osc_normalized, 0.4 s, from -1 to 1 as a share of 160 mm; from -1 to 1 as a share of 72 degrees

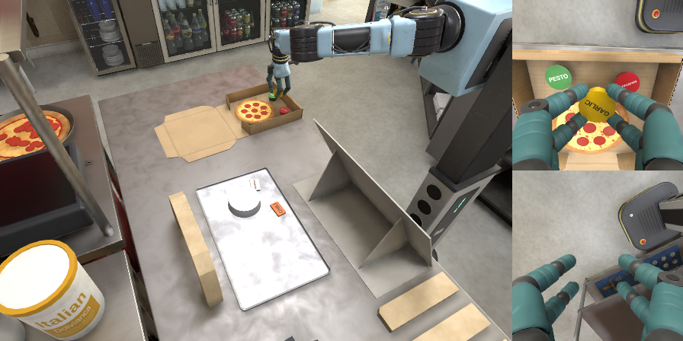R 383 -216 162, 0 0 -100, -87 50 0, 46, tips 19 -31 131, 19 31 131, -19 31 131, -19 -31 131. L 511 365 84, -1 0 -100, -100 -2 1, 17, tips 19 16 130, 19 -17 130, -19 -19 130, -19 18 130. Base. Camera -440 944 811, 61 -31 -73, -45 -89 0

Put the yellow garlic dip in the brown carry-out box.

[-0.002, -0.002, 0.000, 0.000, 0.000, 0.000, 0.18, 0.000, 0.000, 0.000, 0.000, 0.000, 0.000, 0.000, 0.000, 0.000, 0.000, 0.000, 0.000, 0.008, -0.023, -0.280, -0.001, 0.000, -0.003, 0.95, 0.000, 0.000, 0.000, 0.000, 0.000, 0.000, 0.000, 0.000, 0.000, 0.000, 0.000, 0.000, 0.000, 0.000, 0.000]
